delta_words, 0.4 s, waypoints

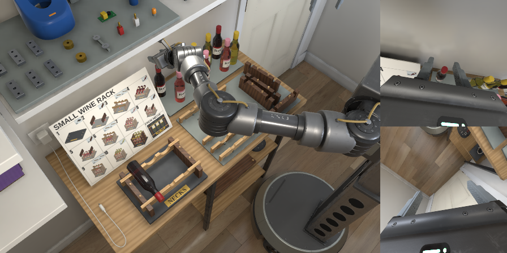R 594 926 1220, 0 100 0, -99 0 -15, 110. L -129 924 922, -53 58 62, 76 0 65, 48. Base. Camera 1216, 0 84 54, 100 0 0

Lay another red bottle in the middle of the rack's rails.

R right 0 L left 2 down 62 away 33 tipaway 0 B500500500
